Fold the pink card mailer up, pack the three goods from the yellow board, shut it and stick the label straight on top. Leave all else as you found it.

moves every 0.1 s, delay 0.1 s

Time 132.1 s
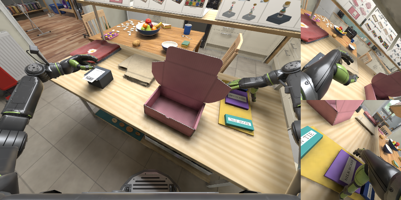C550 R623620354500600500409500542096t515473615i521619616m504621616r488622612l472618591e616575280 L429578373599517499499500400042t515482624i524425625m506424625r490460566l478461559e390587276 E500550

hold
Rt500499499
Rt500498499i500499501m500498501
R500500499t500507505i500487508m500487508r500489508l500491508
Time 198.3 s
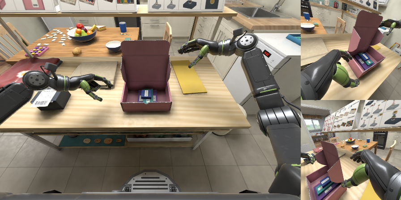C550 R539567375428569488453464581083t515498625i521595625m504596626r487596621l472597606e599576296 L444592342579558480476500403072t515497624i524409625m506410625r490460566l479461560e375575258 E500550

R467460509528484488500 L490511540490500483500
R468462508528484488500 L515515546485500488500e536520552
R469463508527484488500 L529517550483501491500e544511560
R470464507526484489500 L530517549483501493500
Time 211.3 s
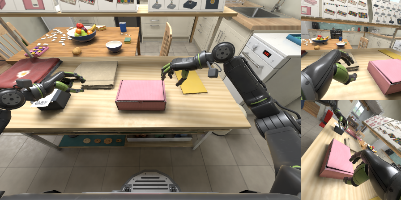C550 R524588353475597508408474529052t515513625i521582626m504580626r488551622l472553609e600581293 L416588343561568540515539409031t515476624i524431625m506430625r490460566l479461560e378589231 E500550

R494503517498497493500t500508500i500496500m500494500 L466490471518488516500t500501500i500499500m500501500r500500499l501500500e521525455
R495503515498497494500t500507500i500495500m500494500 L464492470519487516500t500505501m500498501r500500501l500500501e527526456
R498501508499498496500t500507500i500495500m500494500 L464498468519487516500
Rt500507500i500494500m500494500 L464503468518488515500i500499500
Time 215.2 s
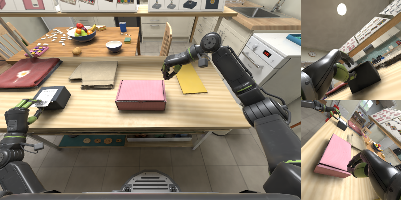C550 R522589360484599505405483525000t515545624i521555625m504551625r488551622l472553609e593577300 L370604328493534594502594466019t516470624i524435625m506437626r490460566l478461560e426627226 E500550

Lt499496500i500504500m500506500
Lt499496500i500504500m500506500
Lt500496500i500504500m500506499
Lt500496500i500504500m500506499
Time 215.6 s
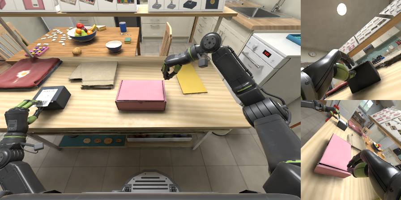C550 R522589360484599505405483525000t515545624i521555625m504551625r488551622l472553609e593577300 L370604328493534594502594466008t515466624i524440625m506445626r490460566l478461560e426627226 E500550

Lt500495500i500505500m500505500
Lt500495500i500505500m500499500
Lt500495500i500505500m500499500
Lt500500499i500505500m500499499
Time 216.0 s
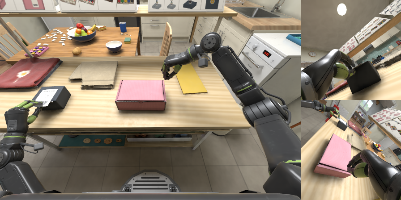C550 R522589360484599505405483525000t515545624i521555625m504551625r488551622l472553609e593577300 L370604328493534594502594466001t515461625i524445626m506445626r490460566l478461560e426627226 E500550

Lt501492497i499503498m499506497
Rt500502499i500498500 Lt503477490i497510495m499513494r500500498l501500498
Lt505463480i496516491m498518490r500500497
Rt501502499i500497499 Lt506461478i496519491m498520489r500500497l501500497
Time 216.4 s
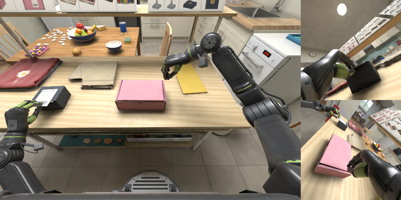C550 R522589360484599505405483525000t515545624i521555626m504551625r488551622l472553609e593577300 L370604328493534594502594466000t515458624i524447625m507447625r490460564l479461558e425627227 E500550

Lt505464479m497520488r500500497
Lm497520488r500500497l501500497
Li496519490r500500497
Lr500500497l500500498
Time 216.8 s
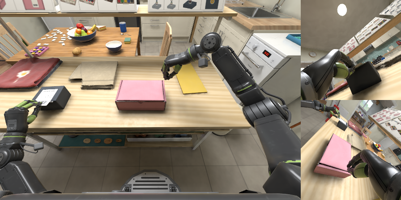C550 R522589360484599505405483525000t515544623i521555625m504551625r488551622l472553609e593577300 L370604328493534594502594467000t515457623i523447625m507447625r490460561l479461555e425627227 E500550

Lm498521487r500500497l500500498
Le497499495
Li495518491r500499498l500499498e493497490
Le490495487
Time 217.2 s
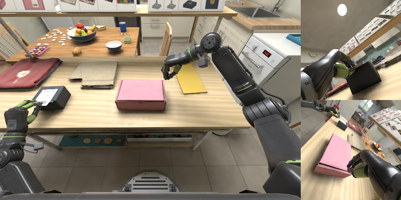C550 R522589360484599505405483525000t515544623i521555625m504551625r488551622l472553609e593577300 L370604328493533594502594467000t515457623i524448625m506447625r491460558l479460553e424626225 E500550

L500501499e489494487
L500498497r499499499l500499499e492495489
L501494495
L501491493
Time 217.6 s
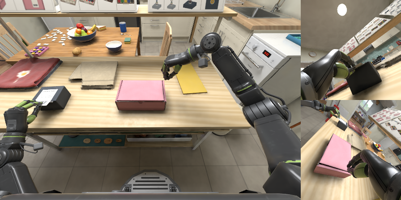C550 R522590360484599505405483525000t515544623i521555625m504551625r488551622l472553609e593577299 L370603328493534594502594466000t515457623i525448625m506448625r490459557l478459551e421625221 E500550

L501489492r500498499l500499500
L501486493
L501482496
L500474498
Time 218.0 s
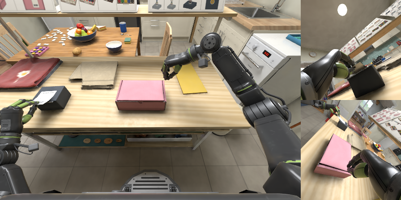C550 R522590360484599505405483525000t515544623i521555625m504551625r488551622l472553609e593577300 L370598326493534594502594466000t515457623i525448625m506448625r490457556l478458551e419623218 E500550

L500466499e477487488
L500459498e469481484
L505458498e468477482
L527471502e479481480
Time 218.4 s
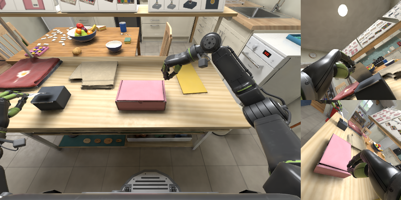C550 R522590360484599505405483525000t515544623i521555625m504551625r488551622l472553609e593577300 L371582325493535594502594466000t515457623i525448625m506448625r490457556l478458551e407615211 E500550

L550489506e488483478
L561496509501501500500
L563496510501502500500e454451486
L563497512501502500500e450451507
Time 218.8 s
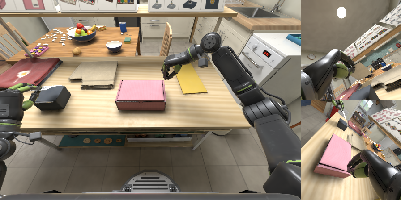C550 R522589360484599505405483525000t515544623i521555625m504551625r488551622l472553609e593577300 L395579330495534594502594466000t515457623i525448625m506448625r490457556l478458551e394601202 E500550

L561500516e465473529
L561499519500501500500e478493545
L561499520e489507553
L562500520500502500500e504521556
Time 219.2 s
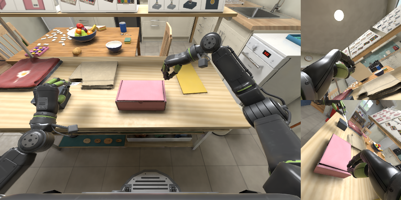C550 R522590360484599505405483525000t515544623i521555625m504551625r488551622l472553609e593577300 L421579337496534594502594466000t515457623i525448625m506448625r490457556l478458551e383595220 E500550

L563499518t505466480i494519490e520532554
L563498512e531537548
L564498505500502500500e540537540
L563498500500503500500e546534533
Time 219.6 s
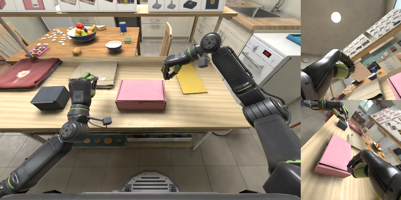C550 R522590360484599505405483525000t515544623i521555625m504551625r488551622l472553609e593577300 L448579343497534594501594466000t515457623i523447625m506448625r490457556l478458551e395611240 E500550

L561498498e549530528
L556498497500502500500e547524523
L548498497e542518517
L542499496500502500500
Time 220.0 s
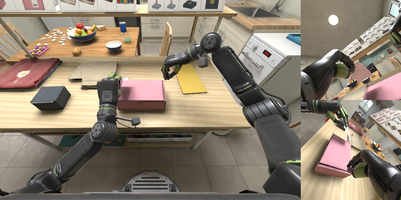C550 R522590360484599505405483525000t515544623i521555625m504551625r488551622l472553609e593577300 L471579343499534594500594466000t515457623i523447625m506448625r490457556l478458551e415622251 E500550

L537500497
L534506498
L531511498
L520509498
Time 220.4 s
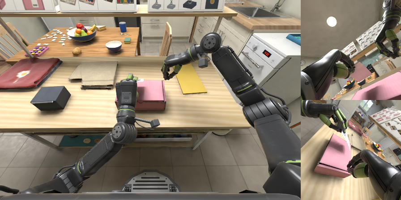C550 R522590360484599505405483525000t515544623i521555625m504551625r488551622l472553609e593577300 L487582342500534594500594466000t515457623i523447625m506448625r490457556l478458551e429625253 E500550

hold
hold
hold
hold
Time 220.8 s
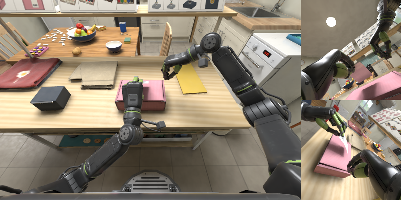C550 R522590360484599505405483525000t515544623i521555625m504551625r488551622l472553609e593577300 L488583342500534594500594466000t515457623i523447625m506448625r490457556l478458551e430626253 E500550

hold
L499500499
L498500499
hold
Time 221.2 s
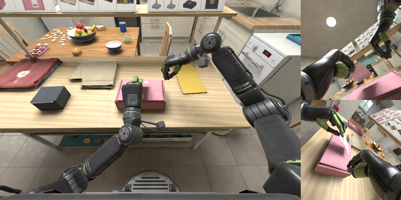C550 R522590360484599505405483525000t515544623i521555625m504551625r488551622l472553609e593577300 L488583342500534594500594466000t515457623i523447625m506448625r490457556l478458551e430626253 E500550

hold
hold
R497501502 L505513501
R495503505 L509527502t505467481m498521486
R494504507 L506529502
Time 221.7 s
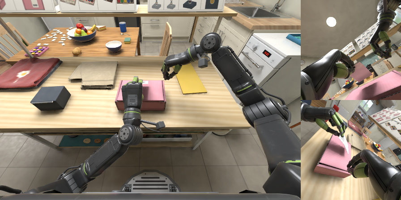C550 R521590361484599505405483525000t515544623i521555625m504551625r488551622l472553609e592577300 L489587343500534594500594466000t515457623i523447625m506448625r490457556l478458551e430626251 E500550

R494503507 L502524501
R493503506 L500519500
R494503506 L499515499
R497501504 L499508499
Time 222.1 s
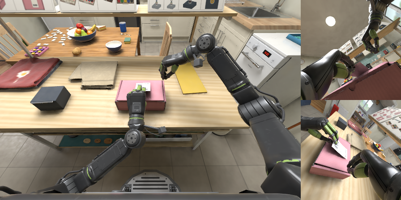C550 R519592364484599505405483525000t515544623i521555625m504551625r488551622l472553609e589577302 L491597343500534594500594466000t515457623i523447625m507448625r490457556l478458551e429627248 E500550

hold
hold
hold
hold
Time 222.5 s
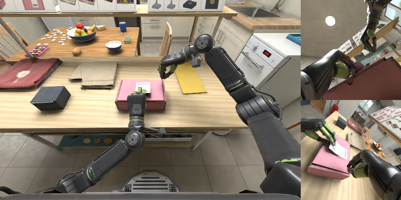C550 R518593365484599505405483525000t515544623i521555625m504551625r488551622l472553609e588577302 L490599343500534594500594466000t515457623i523447625m507448625r490457556l478458551e429627248 E500550

hold
R499499498
hold
R499498499
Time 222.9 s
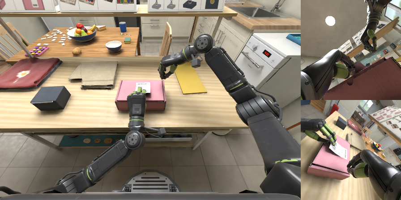C550 R518593365484599505405483525000t515544623i521555625m504551625r488551622l472553609e588577302 L490599343500534594500594466000t515457623i523447625m507448625r490457556l478458551e429627248 E500550

hold
hold
R484501497 L500499499500501500500
R468504496 L500499499500502500500
R461505495
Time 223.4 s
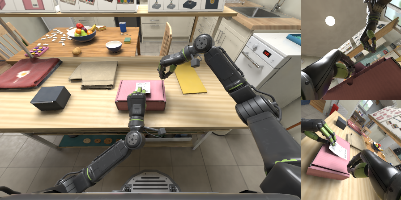C550 R514593364483599505405483525000t515544623i521555625m504551625r488551622l472553609e584578303 L491599343501534594499594466000t515457623i523447625m507448625r490457556l478458551e428626248 E500550

R462504496 L499499500500501499500
R462504496
R465505496 L500499499500501500500
R475512497
